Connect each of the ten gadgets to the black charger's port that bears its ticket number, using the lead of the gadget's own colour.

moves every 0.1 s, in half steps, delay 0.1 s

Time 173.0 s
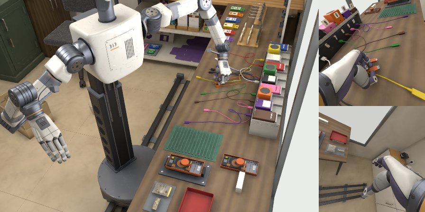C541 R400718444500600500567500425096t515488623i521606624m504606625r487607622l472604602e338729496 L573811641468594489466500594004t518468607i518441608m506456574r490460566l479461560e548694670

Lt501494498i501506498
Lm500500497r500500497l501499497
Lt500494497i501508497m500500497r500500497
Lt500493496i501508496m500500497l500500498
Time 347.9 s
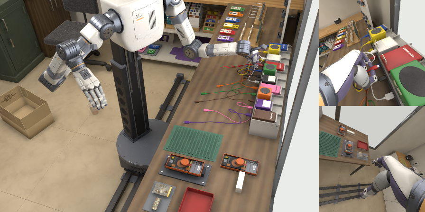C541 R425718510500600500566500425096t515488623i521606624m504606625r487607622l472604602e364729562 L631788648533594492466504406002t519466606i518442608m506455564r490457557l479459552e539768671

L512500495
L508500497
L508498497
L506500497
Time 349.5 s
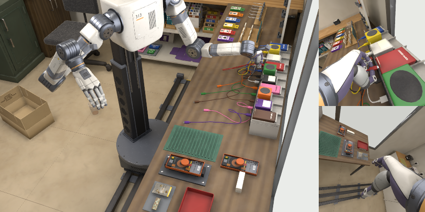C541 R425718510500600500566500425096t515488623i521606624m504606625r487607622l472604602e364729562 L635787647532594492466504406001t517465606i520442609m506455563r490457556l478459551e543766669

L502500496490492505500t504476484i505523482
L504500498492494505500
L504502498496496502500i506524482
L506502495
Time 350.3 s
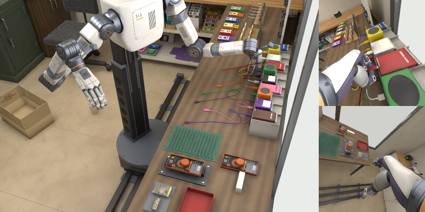C541 R424718510500600500566500425096t515488623i521606624m504606625r487607622l472604602e364729562 L635787646529595488472497404001t516465606i518442609m506455563r490457556l478459551e544765666

L513502493494498503500
L513502493
L513500491496498500500
L513500491496498500500
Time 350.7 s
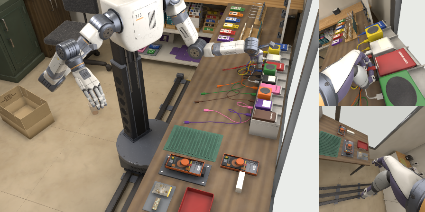C541 R424718510500600500566500425096t515488623i521606624m504606625r487607622l472604602e364729562 L636788646528595486474493404000t514464605i518442609m506455563r490457556l478459551e545764665

L515498491
L515498491
hold
hold
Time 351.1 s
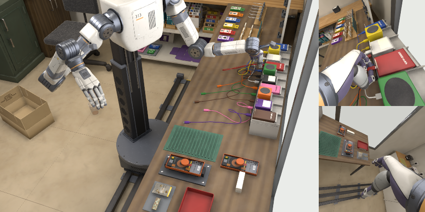C541 R424718510500600500566500425096t515488623i521606624m504606625r487607622l472604602e364729562 L637788646528595485475492403000t513463605i518442609m506455563r490457556l478459551e546764664

hold
L511498491500496500500
L511498489500494500500
L513500487500494498500
L513500487502494498500
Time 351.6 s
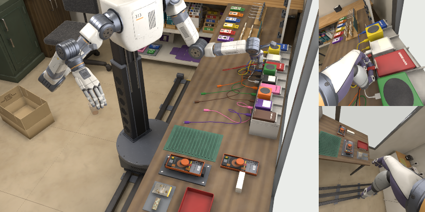C541 R424718510500600500566500425096t515488623i521606624m504606625r487607622l472604602e364729562 L637788645528595485478492403000t513463605i518442609m506455563r490457556l478459551e546763663

L515498487504496498500
L515498489504500498500
L517498488498502500500
L515498489492502503500
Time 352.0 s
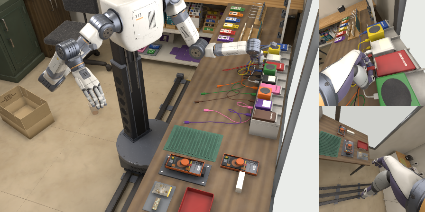C541 R424718510500600500566499425096t515488623i521606624m504606625r487607622l472604602e364729562 L637788645529595488481494402000t513463605i518442609m506455563r490457556l478459551e547763662

L515498489
L513498491500502498500
L513498491504502498500
hold
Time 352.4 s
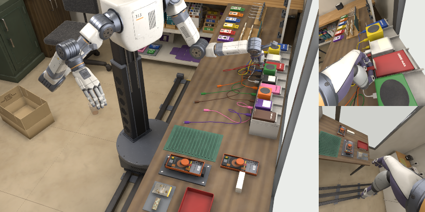C541 R424718510500600500566500425096t515488623i521606624m504606625r487607622l472604602e364729562 L638788645528595486481491402000t513463605i518442609m506455563r490457556l478459551e547762662

hold
hold
L503498494t504488494i503514492
L498498496t501500500i500501500
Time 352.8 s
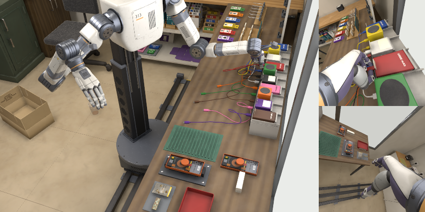C541 R424718510500600500566500425096t515488623i521606624m504606625r487607622l472604602e364729562 L638788645529595487481492402000t513463605i518442609m506455563r490457556l478459551e547762662

L496500496t500502500i500498500
Lt500504500i500496500
Lt500509501i499492498m500501503r500501502l500501501
L500496498t502508502m500500506r500500504l500501504
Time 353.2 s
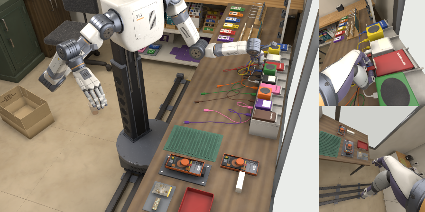C541 R425718510500600500566500425096t515488623i521606624m504606625r487607622l472604602e364729562 L637788644529595487481492402003t513465605i518439610m506455563r490457556l478459551e546763662

L496488500t504504501m500501507r500501504l500501503
L492478505i500500499m500500506l501501505
L485474509500506500500i500502500m500500505r501503504l501501504
L479474516500516500500r500502504l501501504e487514531
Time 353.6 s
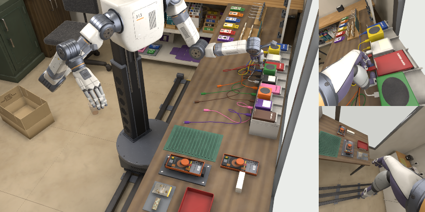C541 R425718510500600500566500425096t515488623i521606624m504606625r487607622l472604602e364729562 L636785644529595487480492402012t516472606i517433608m506457570r490458560l478460555e546763662

L471472529500530500500m500500502e479522556
L466470545500542500500t501500500r500500502
L466470564502556500500m500500501r500500502l500500501
L467470577502568498500
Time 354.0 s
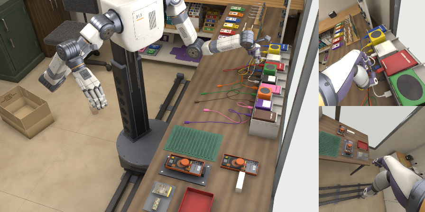C541 R425718510500600500566500425096t515488623i521606624m504606625r487607622l472604602e364729562 L631779650526595481462492408011t517472606i517434608m506456574r490460564l479461559e542767672

L470474585500576498500
L474480589500578498500e455494641
L478486588500576498500e459480639
L482490588500576498500
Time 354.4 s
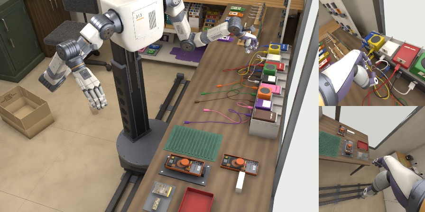C541 R425718510500600500566500425096t515488623i521606624m504606625r487607622l472604602e364729562 L624774666515595471421494439011t518472606i517434608m506456574r490460566l478461560e533769698

L484494588500578498500
L486496586500578498500
L488498586498578498500
L488500586496578498500
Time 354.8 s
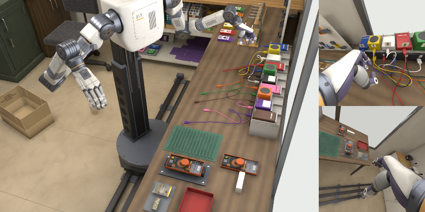C541 R425718510500600500566500425096t515488623i521606624m504606625r487607622l472604602e364729562 L620773685499595468401495489011t518472606i517434608m506456574r490460566l478461560e526761724

L490502583496578498500
L492504583498580498500e526452546
L493508579498580498500
L493512577496580498500
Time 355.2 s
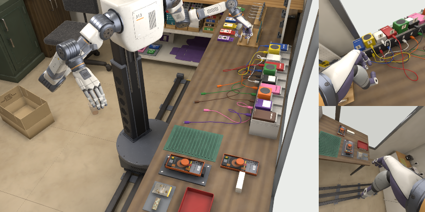C541 R425718510500600500566500425096t515488623i521606624m504606625r487607622l472604602e364729562 L617773703483594472410497544011t518472606i517434608m506456574r490460566l478461560e527750738

L493516577498580498500
L495518571498576498500
L497520555498566500500
L498522538498554500500
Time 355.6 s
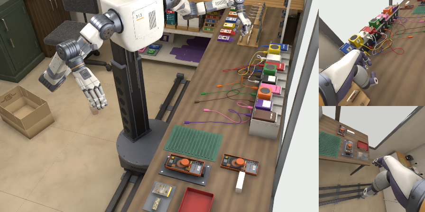C541 R425718510500600500566500425096t515488623i521606624m504606625r487607622l472604602e364729562 L616776719471594483447499585011t518472606i517434608m506456574r490460566l478461560e540739742

L498520524500540500500
L499516512500526500500
L501510506500514500500
hold
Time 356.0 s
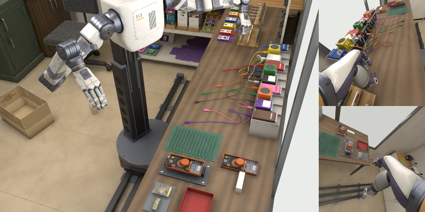C541 R425718510500600500566500425096t515488623i521606624m504606625r487607622l472604602e364729562 L615780725467594491475500597011t518472606i517434608m506456574r490460566l478461560e549733741

hold
hold
B501498500
B504492500
B509483500
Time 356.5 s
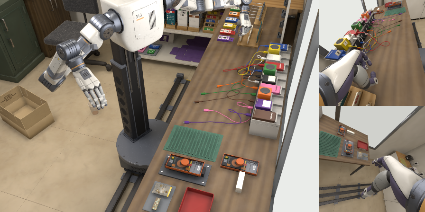C541 R425718510500600500566500425096t515488623i521606624m504606625r487607622l472604602e364729561 L615780725467594492477500597011t518472606i517434608m506456574r490460566l478461560e550733741

B514473500
B518465500
B522458500
L498498496 B525452500
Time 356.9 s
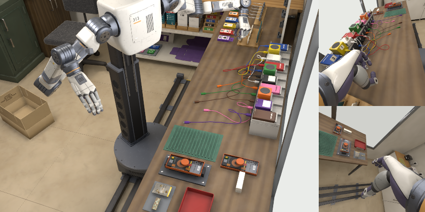C541 R421718499500600499566500425096t515488623i521606624m504606625r487607622l472604602e359729550 L611780714467594492477500597011t518472606i517434608m506456574r490460566l478461560e546733730

B528447499
B529443499
B530441500
B532440500
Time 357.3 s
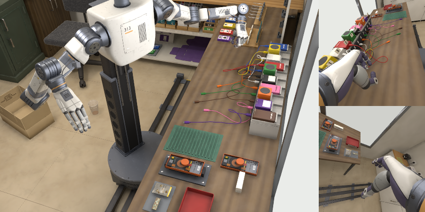C541 R411718475500600500566500425096t515488623i521606624m504606625r487607622l472604602e350729527 L602780690467594492477500597011t518472606i517434608m506456574r490460566l478461560e537733706

B532440500
B530442500
B528446500
B526451499
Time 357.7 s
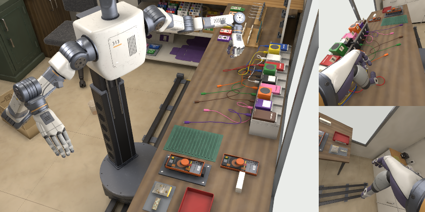C541 R401718447500600500566500425096t515488623i521606624m504606625r487607622l472604602e339729499 L591780662467594492477500597011t518472606i517434608m506456574r490460566l478461560e526733678

B523456499
B519463500
B515470500
B511479500
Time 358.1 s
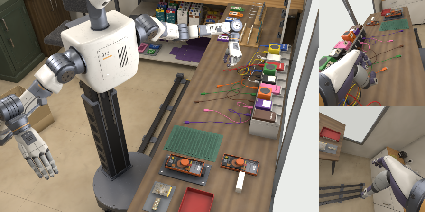C541 R392718426500600500566500425096t515488623i521606624m504606625r487607622l472604602e331729478 L583780640467594492477500597011t518472606i517434608m506456574r490460566l478461560e518733657

B507487500
L502502504500500500500
hold
hold
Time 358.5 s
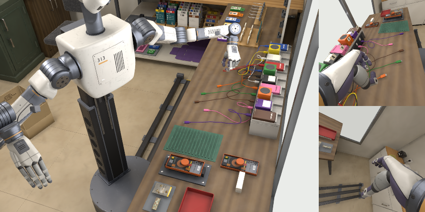C541 R390719419500600500566500425096t515488623i521606624m504606625r487607622l472604602e329729472 L581780634467594493478500597011t518472606i517434608m506456574r490460566l478461560e516733650

L500502502
hold
hold
hold
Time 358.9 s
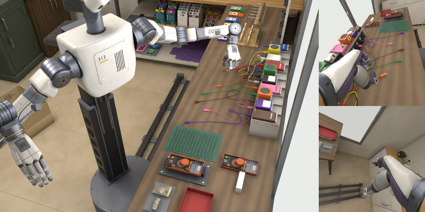C541 R390718420500600500566500425096t515488623i521606624m504606625r487607622l472604602e329729472 L581780635467594492477500597011t518472606i517434608m506456574r490460566l478461560e516733651

hold
L500506502
L500514500
L500542498
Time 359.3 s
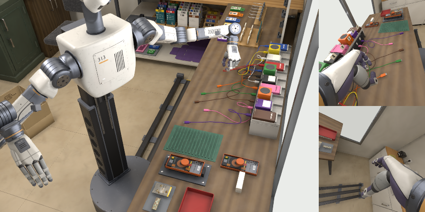C541 R390718420500600500566500425096t515488623i521606624m504606625r487607622l472604602e329729472 L581781635467594492478500597011t518472606i517434608m506456574r490460566l478461560e516733651

L500572498
L500586500
L500582500
L500564500
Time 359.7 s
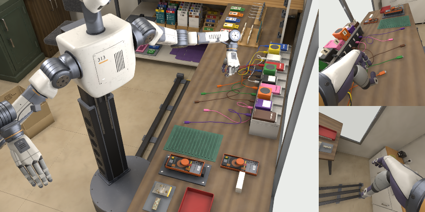C541 R390718420500600500566500425096t515488623i521606624m504606625r487607622l472604602e329729472 L581793634466594492478500597011t518472606i517434608m506456574r490460566l478461560e517736647

L500544500
L500520500
L500506500
hold
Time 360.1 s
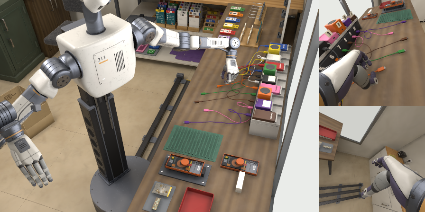C541 R390718420500600500566500425096t515488623i521606624m504606625r487607622l472604602e329729472 L581803634467594492477500597011t518472606i517434608m506456574r490460566l478461560e520738643

hold
L488514497500498500500
L475526494
L471530495
L480526496
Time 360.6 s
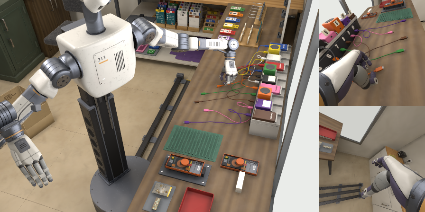C541 R390718420500600500566500425096t515488623i521606624m504606625r487607622l472604602e329729472 L578806634467594492477500597011t518472606i517434608m506456574r490460566l478461560e517740644

L488522497
L494520499
L498516500
L500512500
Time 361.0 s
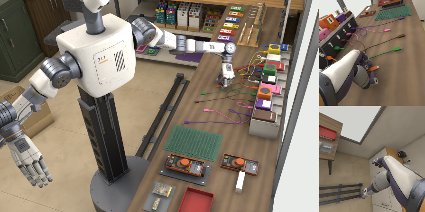C541 R390718420500600500566500425096t515488623i521606624m504606625r487607622l472604602e329729472 L575811633467594492477500597011t518472606i517434608m506456574r490460566l478461560e515742643

L500508500
L500506500
L500506500
hold
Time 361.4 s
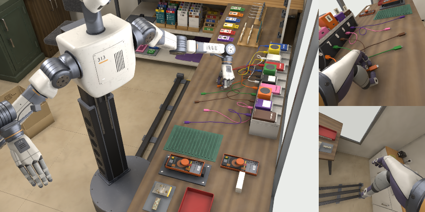C541 R390718420500600500566500425096t515488623i521606624m504606625r487607622l472604602e329729472 L575812633467594492477500597011t518472606i517435608m506456574r490460566l478461560e516742642

hold
Lt500495500i501505500
hold
hold
Li500504500
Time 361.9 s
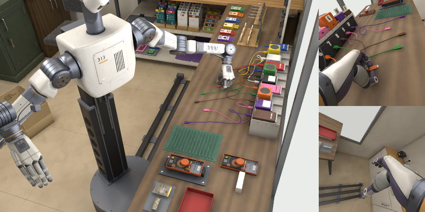C541 R390718420500600500566500425096t515488623i521606624m504606625r487607622l472604602e329729472 L575812633467594492477500597006t518468606i518439607m506456574r490460566l478461560e516742642

Lt499498501i500504501
Lt499502501i500504501
Lt499501500i499500500
Lt500498498i501502498m500500499r500500499l500500499
Lt500494497i501504497m500500497r500500497l501500497
L498506502t500493497i501506497
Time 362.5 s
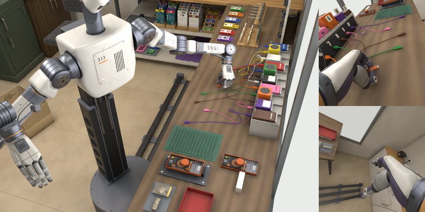C541 R390718420500600500566500425096t515488623i521606624m504606625r487607622l472604602e329729472 L575812633467594492477500597004t518468606i518442607m506456574r490460566l478461560e516742642

Lm500500497r500500497l501499497
Lt500494498i501507497m500500497r500500497l501499497
Lm500500497
Lm500500497r500500497l500500498
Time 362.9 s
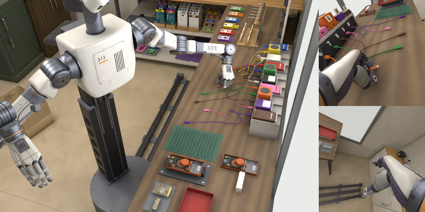C541 R390718420500600500566500425096t515488623i521606624m504606625r487607622l472604602e329729472 L575812633467594492477500597002t518466605i518442607m506456570r490460562l479460556e516742642

Lm500500497r500499497l500500498
hold
Lm500500497r500499498l500499498
hold
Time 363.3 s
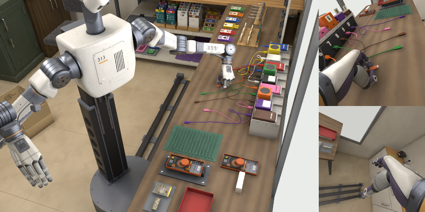C541 R390718420500600500566500425096t515488623i521606624m504606625r487607622l472604602e329729472 L575812633467594492477500597002t518466605i518442607m506456566r490459558l479460553e516742642

hold
L500498500m500499498r500499499l500499499
L500496500
L498486500t500495498i501506497l500499499
L498476500500498500500t500498499i500504498r499499499
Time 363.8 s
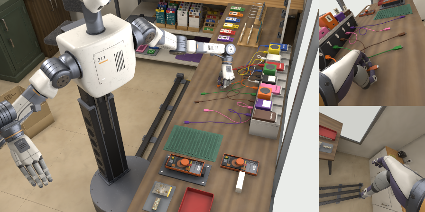C541 R390718420500600500566500425096t515488623i521606624m504606625r487607622l472604602e329729472 L575812633467594492477500597002t518466606i518442607m506455563r490458557l478459551e515742643

L500464500500494500500i500503499m500500501r499499500
L500456498500488500500l501501501
L503442492498474500500m500500502r500500501
L504432483498460500500r500500501
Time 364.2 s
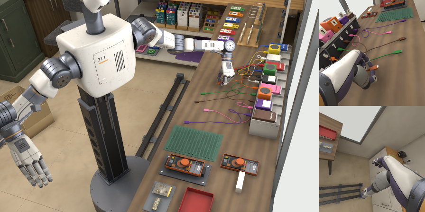C541 R390718420500600500566500425096t515488623i521606624m504606625r487607622l472604602e329729472 L575805633467594491473500596002t518466606i518442608m506455564r490458556l478458551e511742646

L505426473500444500500
L506426461500428500500i501504498
L509438453498418500500t501497499i501505498m500500499
L513452446498414500500t501496498i501505497r500499499l500499500
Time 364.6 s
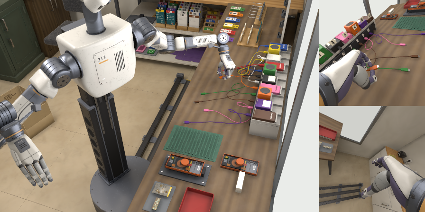C541 R390718420500600500566500425096t515488623i521606624m504606625r487607622l472604602e329729472 L577791627473594479439500579002t518466606i518442608m506455565r490458557l479459552e497746650

L516466442498414500500i501506497l500499499
L516474438498414500500t500495497m500500499
L518482436500414498500t500494497i501507496r500500499e458552442
L520488434500412498500e476562416
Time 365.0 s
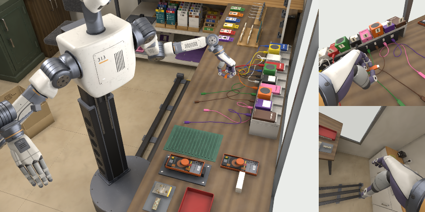C541 R390718420500600500566500425096t515488623i521606624m504606625r487607622l472604602e329729472 L580783616490594467404500529002t518466606i518442608m506455564r490457557l478458551e483754646

L524494433500412498500t501493497i502508496e496566394
L526500433500412500500
L530506433500414500500
L533512430500414500500e544538377
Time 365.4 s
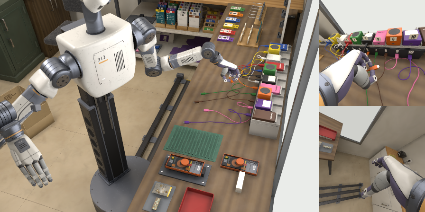C541 R390718420500600500566500425096t515488623i521606624m504606625r487607622l472604602e329729472 L585781602512594468405501468002t518466606i519442608m506455563r490457556l478458551e480767625

L538516432502416500500e561516410
L542522438502420502500e572504413
L545522447502432500500e569496407
L544522457502448500500e563490423
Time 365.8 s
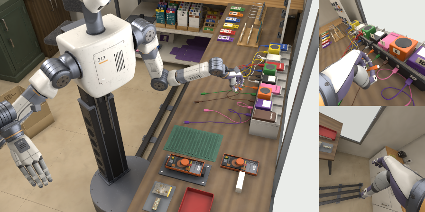C541 R390718420500600500566500425096t515488623i521606624m504606625r487607622l472604602e329729472 L594784589528594480439501421002t518466606i519442608m507455563r490457556l478458551e491772603

L535516470502464500500e549488451
L526512483502478500500t501495499i500506497
L513508493500490500500t501497499i500504498
Lm500500501r500500501l500500501
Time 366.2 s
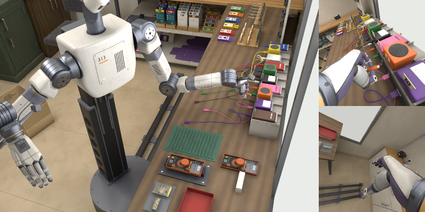C541 R390718420500600500566500425096t515488623i521606624m504606625r487607622l472604602e329729472 L602788582533594490464502407002t518466606i519442608m507455563r490457556l478458551e502770591

Lt500497499
L500500500l501501501
hold
hold
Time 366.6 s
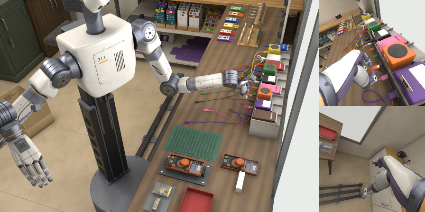C541 R390718420500600500566500425096t515488623i521606624m504606625r487607622l472604602e329729472 L602788582533594490465502406002t518466606i519442608m506455564r490457557l478458552e502769590

L510500497502496502500t501496498i501505497
L520498494504494502500
L525498489504494502500t501495498i501506497m500500499r500500499l500499499
L525498489504494502500
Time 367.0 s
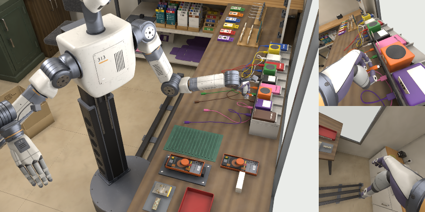C541 R390718420500600500566500425096t515488623i521606624m504606625r487607622l472604602e329729472 L604788581533594492468503405002t518466606i519442608m506455564r490457557l479459552e505768589

L519498492i500506497
L512498497
L506498499
L506498497
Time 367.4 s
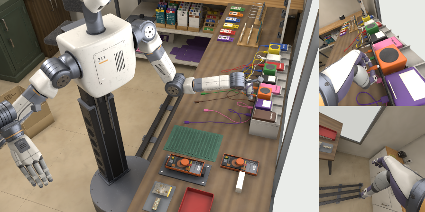C541 R390718420500600500566500425096t515488623i521606624m504606625r487607622l472604602e329729472 L608788580532595495470505405002t518466606i518442608m507455563r490457557l478458551e509767586

L506500497
L506500497
L506500497
L506500497
